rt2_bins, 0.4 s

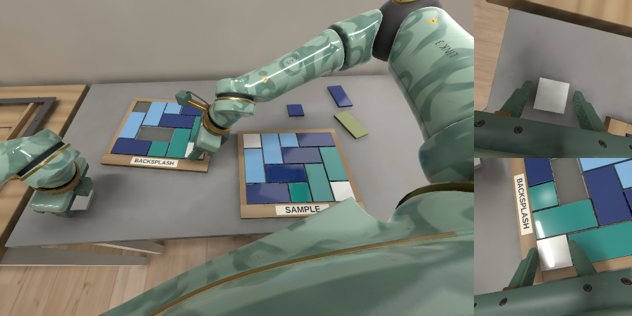R 450 -28 35, 25 49 -84, 89 -46 -1, 49. L 430 283 22, 16 41 -90, 93 -37 0, 66. Base. Head -23 59. Camera 146 -26 452, 47 -20 -86, -39 -92 0

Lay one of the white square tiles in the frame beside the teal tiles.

0 128 128 127 128 128 128 150 128 128 127 128 128 128 101 128 128 128 128 128
